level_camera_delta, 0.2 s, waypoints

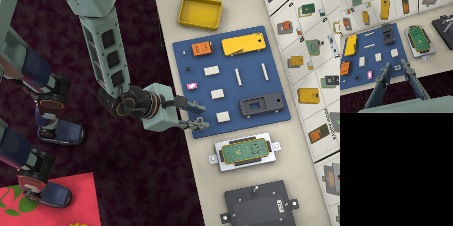R 22 1330 487, 62 77 12, 19 0 -98, 31. Camera 2194, -4 94 35, 100 4 0

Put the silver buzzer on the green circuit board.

R501505499500500499500
